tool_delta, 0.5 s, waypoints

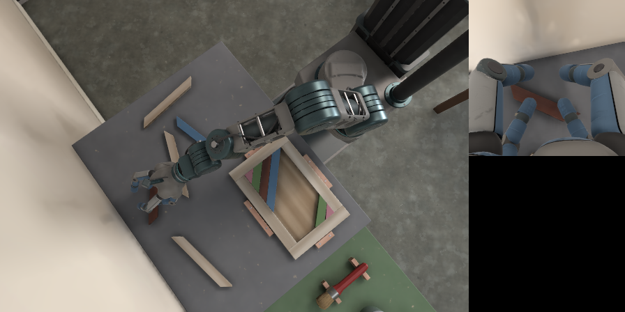R -261 938 59, -72 62 -32, 11 55 83, 54, tips 0 -36 158, 36 0 157, 0 36 157, -36 0 157. Base. Camera 1878, 0 98 18, 100 0 0

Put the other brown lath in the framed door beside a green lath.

R493490503539463460501i500500500m500500500r500500500 B500500500
